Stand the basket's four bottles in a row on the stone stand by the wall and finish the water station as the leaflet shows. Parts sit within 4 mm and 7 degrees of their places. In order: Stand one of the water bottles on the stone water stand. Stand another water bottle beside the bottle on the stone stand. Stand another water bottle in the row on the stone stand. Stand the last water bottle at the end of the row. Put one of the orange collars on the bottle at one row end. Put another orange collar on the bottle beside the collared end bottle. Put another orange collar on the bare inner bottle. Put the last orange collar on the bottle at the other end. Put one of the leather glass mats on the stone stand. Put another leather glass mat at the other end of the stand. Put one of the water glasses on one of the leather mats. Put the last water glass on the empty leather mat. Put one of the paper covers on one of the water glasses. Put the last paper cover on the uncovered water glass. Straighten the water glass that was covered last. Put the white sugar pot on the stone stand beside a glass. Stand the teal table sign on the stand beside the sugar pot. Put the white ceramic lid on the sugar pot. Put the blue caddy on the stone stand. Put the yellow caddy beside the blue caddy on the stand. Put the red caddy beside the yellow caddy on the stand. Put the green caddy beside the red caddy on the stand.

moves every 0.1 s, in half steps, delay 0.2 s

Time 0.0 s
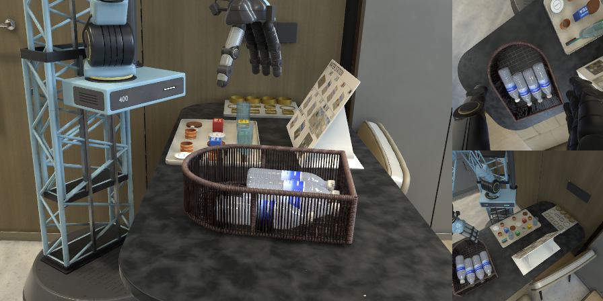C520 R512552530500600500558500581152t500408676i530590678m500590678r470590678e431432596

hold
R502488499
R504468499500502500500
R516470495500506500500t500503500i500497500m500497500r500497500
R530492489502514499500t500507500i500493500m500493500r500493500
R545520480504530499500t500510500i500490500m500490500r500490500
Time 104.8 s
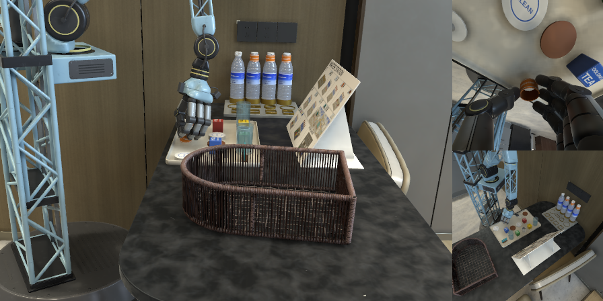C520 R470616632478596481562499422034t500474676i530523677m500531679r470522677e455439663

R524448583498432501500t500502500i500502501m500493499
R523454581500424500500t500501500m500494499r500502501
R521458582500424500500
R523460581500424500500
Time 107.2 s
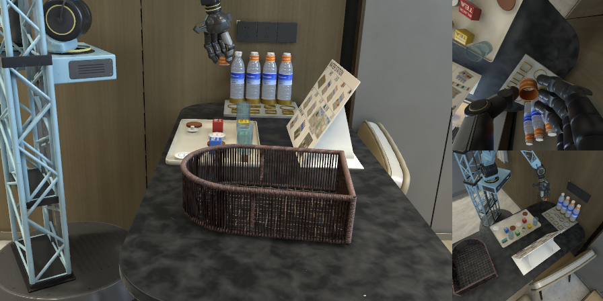C520 R501570732522596519437499578035t500472677i530526678m500530679r470525678e433423655

R530478583501426502500
R528480582503426500500t500501499
R527482580503428500500
R529484579501432502500t500502499
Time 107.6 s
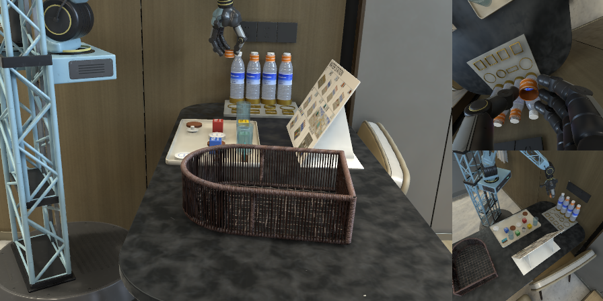C520 R506565750508596527406498534035t500472676i530526678m500530679r470525678e453436646

R529488589500434500500t500504499i500499500m500495499r500499500
R531492598500438500500t500507498i500497499m500493498r500498499
R522502587500456500500t500508498r500497499
R515514562502476499500t500507498e539556543
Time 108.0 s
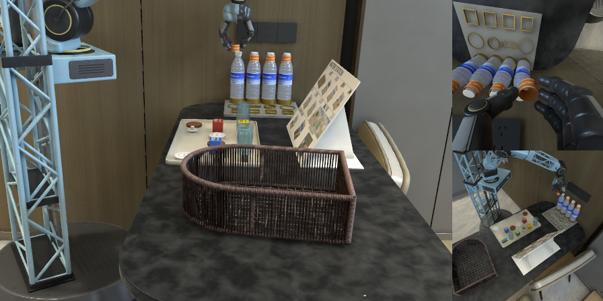C520 R512562768494596528401498485035t500472676i530525678m500530679r470525678e472456650

R506512534t500505499m500494499r500499500
R502506516t500504499i500500501m500494499
R501500504502500499500t500503499i500501501r500501500
Rt500502499
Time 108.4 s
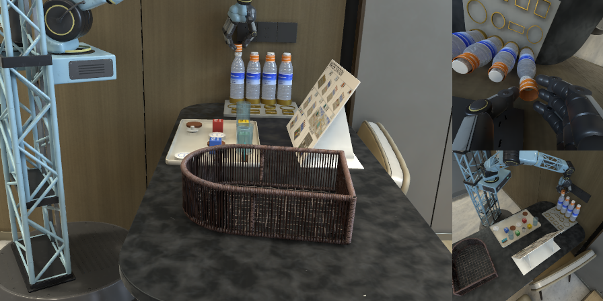C520 R515564777491596528403498475034t500473676i530524677m500531679r470523677e477464657

Rt500502500i500501500m500495499r500502500
Rt500502500i500501500
R500500500
R504508502500500503500
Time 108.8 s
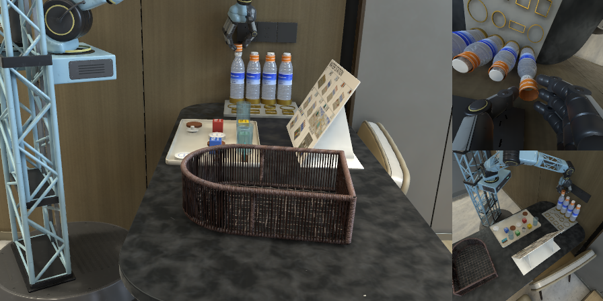C520 R515564777491596528403498474035t500472676i530525678m500530679r470524677e477464657

R508520504498500504500
R508532504498500504500
R501534502
R499530498
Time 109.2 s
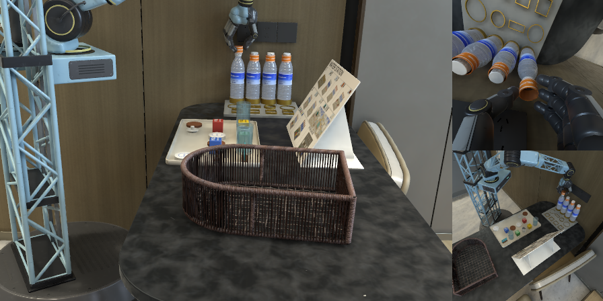C520 R516568778489596527403496474035t500472676i530525678m500530679r470525677e479467658

R500524500t500502499m500496499
R500516500t500501500m500498500
Rt500499500m500501500
R499502498i500501500r500501500
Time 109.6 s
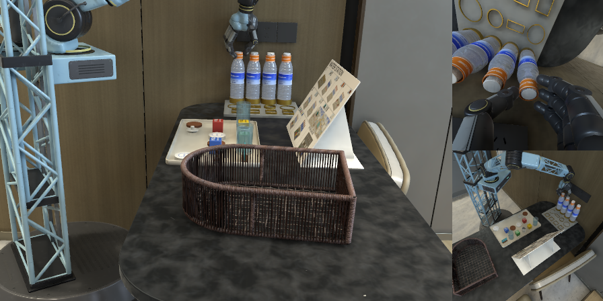C520 R516573778489596527403496474035t500472676i530525678m500530679r470525677e480469659

R497502500t500499500i500502500m500501500r500502500
Rt500499500m500501500
R497498500t500497500i500503500m500502500r500503500
Rt500496500i500504500m500504500r500504500
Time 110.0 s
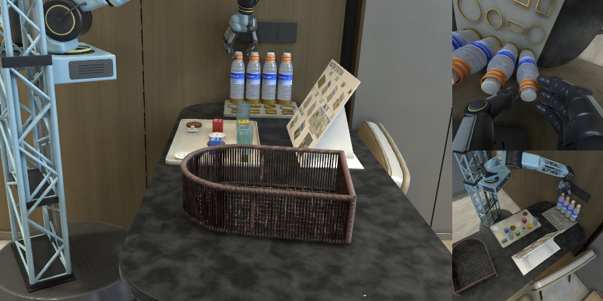C520 R515574778489596527403496474038t500470677i530527678m500532679r470526678e480469659

Rt500496499i500504500m500502499
Rm500500499r500503500
Rm500498499
Rt500500499m500497500
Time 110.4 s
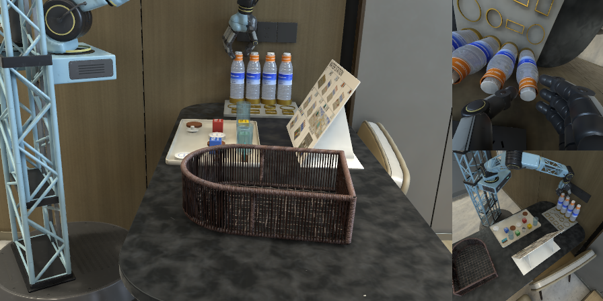C520 R515573778489596527403496474044t500466676i530531678m500534678r470530678e480469659

R499486488t500501500
R496470475
R486470455500502500500
R475486436
R462508413497502500500
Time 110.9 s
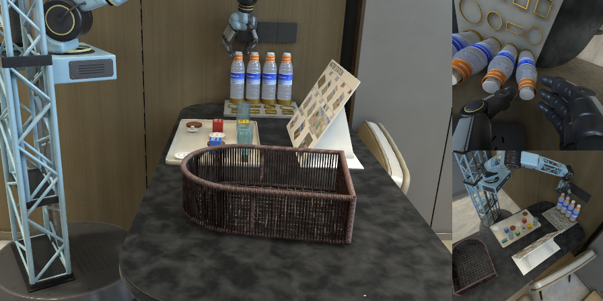C520 R514570774489596527403496474041t500467676i530531678m500531678r470531678e478465654

R453524394494504499500
R447536389492504499500
R445544391492506499500e465464436
R446550392493506501500e467470442
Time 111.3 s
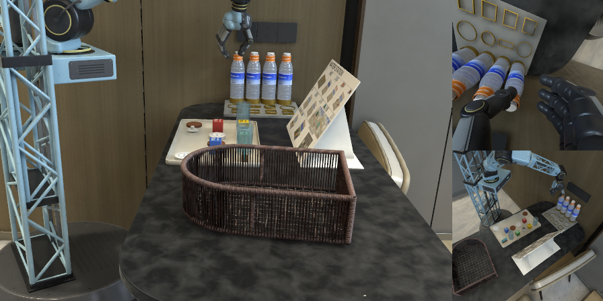C520 R506572755491596525403497477041t500467676i530531678m500531678r470531678e470455640

R446554392493504501500e466470450
R446556395492504499500e466472460
R446558398492506499500e469474466
R447560397493506501500e472476474
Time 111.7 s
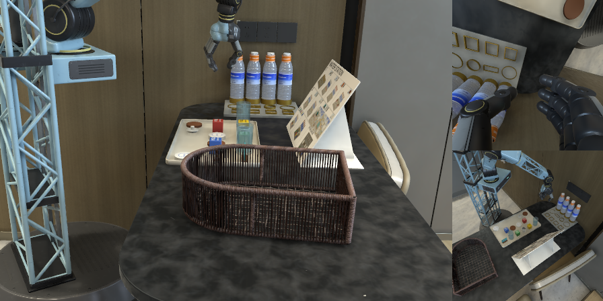C520 R494583732493598521402497481041t500467676i530531678m500531678r470531678e463448629

R449564398493504501500e475480481
R449568402492504499500e481484492
R449570405492506499500
R453574410493506498500
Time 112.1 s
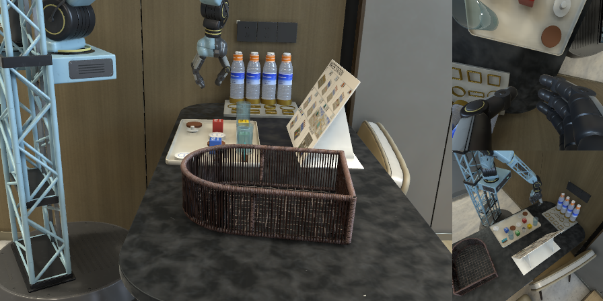C520 R482599708495599516401497486041t500467676i530531678m500531678r470531678e458444625

R458578416494504499500
R468568439
R480552465
R491530485497500500500
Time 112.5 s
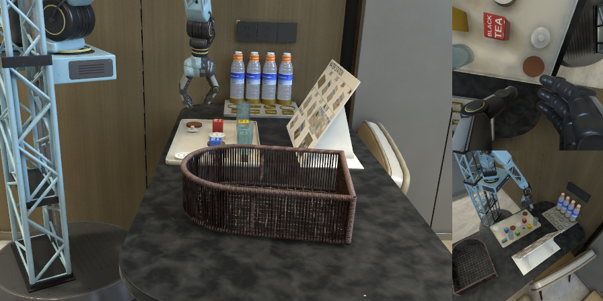C520 R473613692496599513401497489041t500467676i530531678m500531678r470531678e459445628

R495514494
hold
hold
R500500500
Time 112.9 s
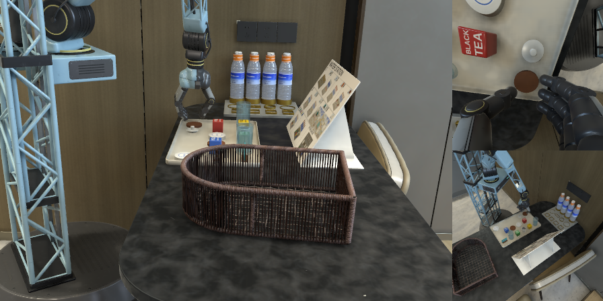C520 R472619689496599512401497489041t500467676i530531678m500531678r470531678e461446632

hold
hold
R501510502
R502522503
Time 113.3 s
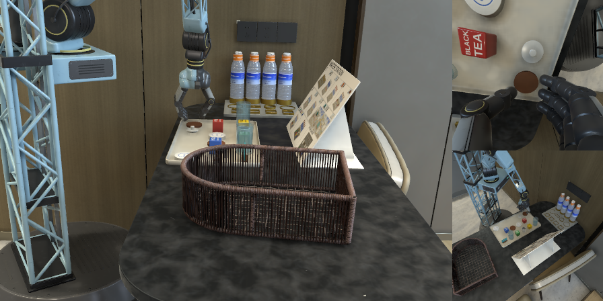C520 R472619689496599512401497489041t500467676i530531678m500531678r470531678e461446632

R502526503
R501524502t500501500i500499500m500499500
R502516499t500504500i500496500m500495500r500496500
Rt500505500i500495500
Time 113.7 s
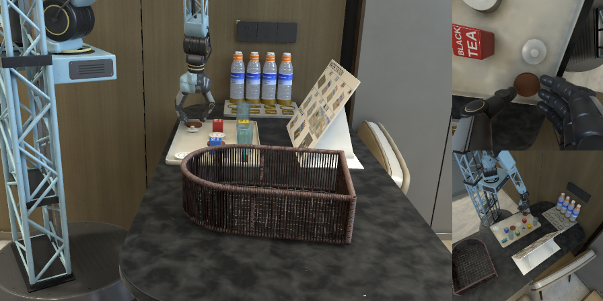C520 R472624689495599512401497489041t500467676i530531678m500531678r470531678e465449636

R500502500i500495500m500495500
Rt500505500i500495500m500499499r500496500
Rr500496500
Rt500504500
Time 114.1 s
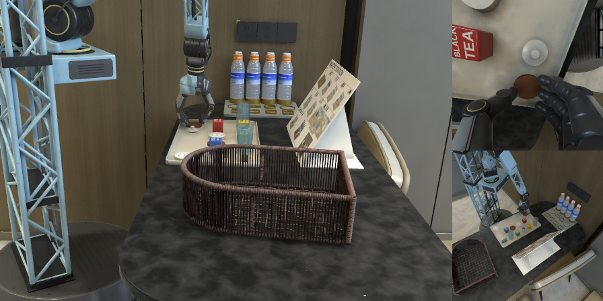C520 R472624689496599512401497489035t500471676i530525678m500530679r470527678e465449637

Rt500502499m500496499r500501500
Rt500503499i500498499m500495499r500501500
hold
Rt500504499r500499500
R500502500t500505498i500497499m500494499
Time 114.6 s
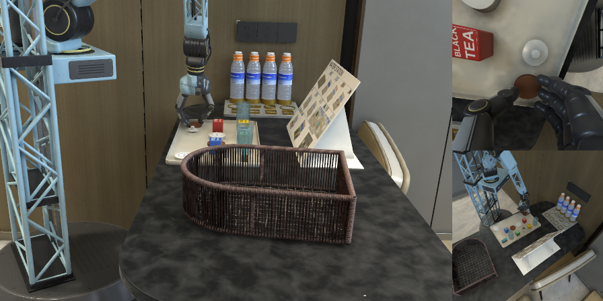C520 R472624689496599512401497489034t500473675i530524678m500530678r470525678e465449638

R500500500t500506498r500498499
R500498500
R500494500
R500488500t500505499i500498500
R506472505r500501501
R517458512
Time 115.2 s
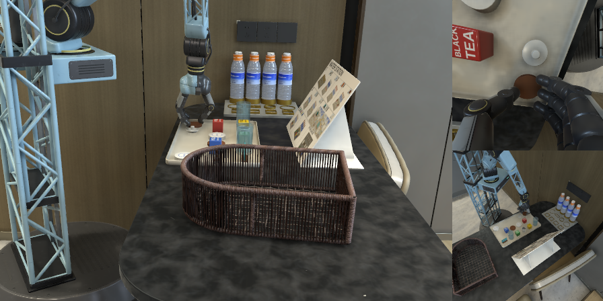C520 R472623689496599512401497489033t500473675i530524678m500530678r470523677e464448636

R542454528500502500500i500498499
R568458548t500506498i500497499r500499500
R592466566500504503500t500507498
R604474571501504504500m500493498r500498499
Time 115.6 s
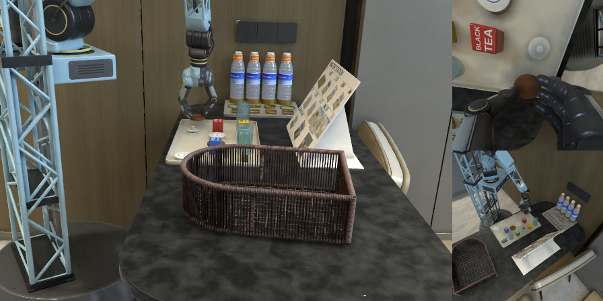C520 R478615693496599512401497490033t500473675i530524678m500530678r470525678e462448629

R609480575501504504500
R610486576501506502500e552558518
R610490579500506500500
R611492578500504500500
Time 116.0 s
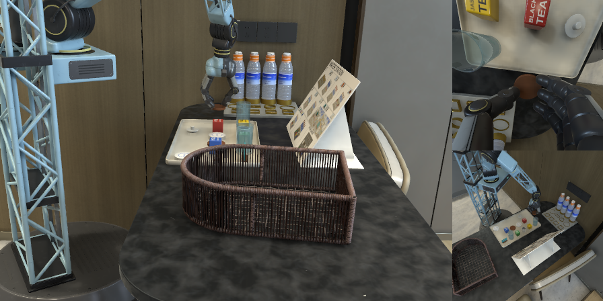C520 R500609708493599512400494493033t500473675i530524678m500530678r470523677e472459629

R611494578501504502500
R610498576501506502500
R610502576500506500500
R611504578500506500500
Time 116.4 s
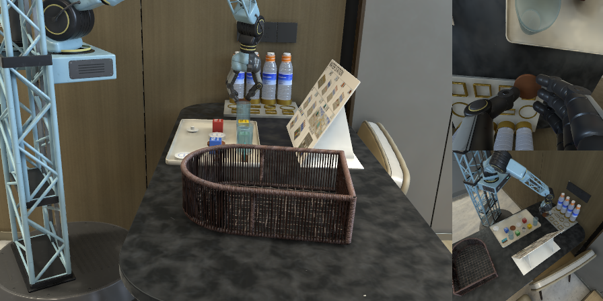C520 R524608725491599512400492496033t500473675i530524678m500530678r470523677e482473639

R607508576500504500500e538584572
R604512571500504500500e535588577
R596516567500504500500e526586579
R586520562500504500500
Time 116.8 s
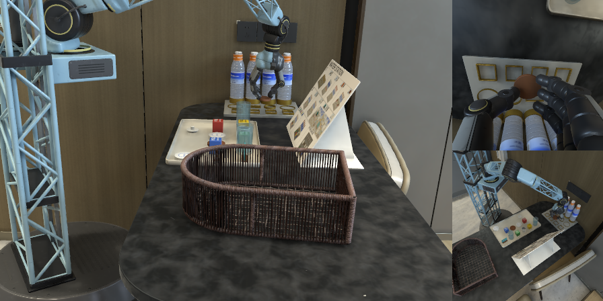C520 R547609741489599512401489499033t500473675i530524678m500530678r470523677e491491654

R576526555500504497500
R558532541
R538534526
R520524512
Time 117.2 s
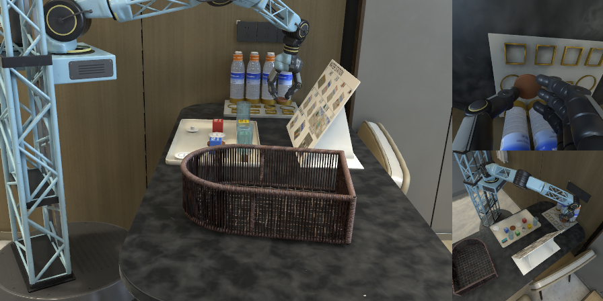C520 R564614753488598512401487502033t500473675i530524678m500530678r470523677e494508670

R509510505
Rt500506498m500494498r500501500
Rt500505499i500498500m500495499
hold
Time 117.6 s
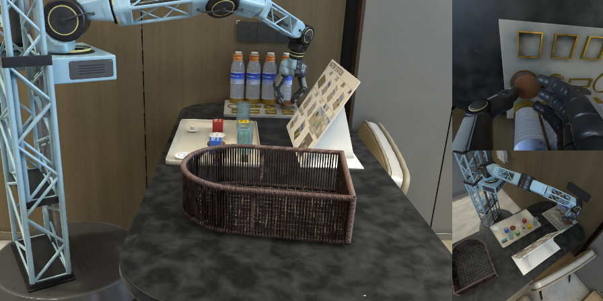C520 R568618756489599512401488502033t500473675i530524678m500530678r470523677e494513674

hold
R501506502i500498499
R503512500
R504516502
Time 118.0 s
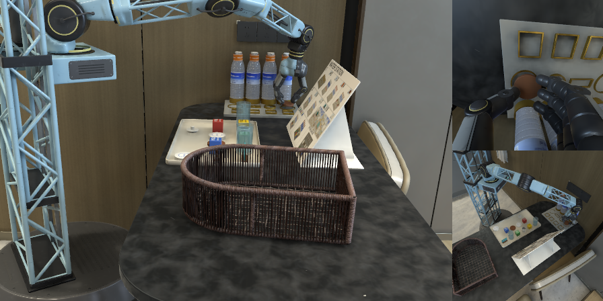C520 R568618756489599512401489502033t500474676i530524678m500530678r470524677e494513674

R504512502499500498500
R503508500
R503504500500500497500
R502502499500500497500
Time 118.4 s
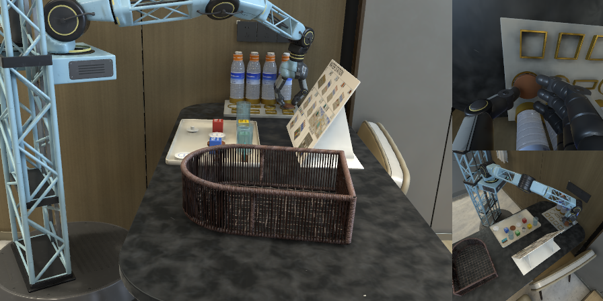C520 R569621756490599512401489502033t500473676i530524678m500530678r470524677e494515675

R498502501499500496500
R496502501501500494500
R497500500501500494500t500504498r500501500
R497500500501500494500t500502499i500500499m500496499r500502501
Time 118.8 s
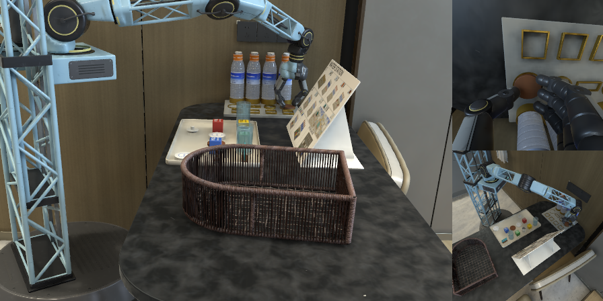C520 R569621756492599512400492502033t500474676i530524678m500530678r470524677e494513674

R497502500501500494500t500497500i500504500m500499499r500505501
R494502499499500496500t500494500i500507500m500501499r500507501
R496500498499500496500t500493501
R497500500499500496500m500502500
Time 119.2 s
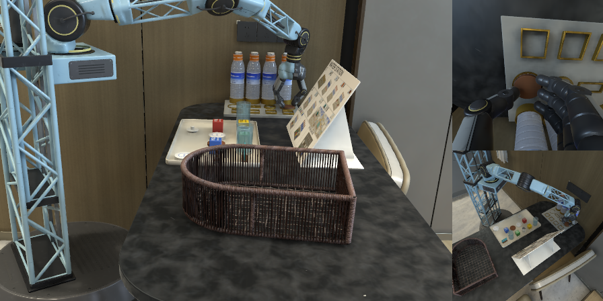C520 R569622756496599512400496502034t500472675i530526677m500529678r470527678e494510673

R499498498
Rt500498500
Rt500500499
hold
